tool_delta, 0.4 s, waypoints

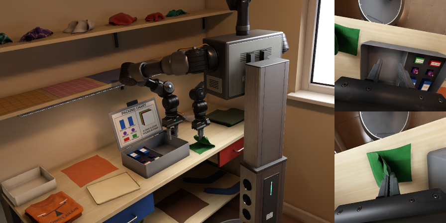R 150 899 1811, 0 100 0, -76 0 -65, 2. L -22 804 1661, 0 100 0, -77 0 -64, 41. Base. Camera 1746, -3 36 93, 100 7 0

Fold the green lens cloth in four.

R500529533500500499498 L500500500 B500500501
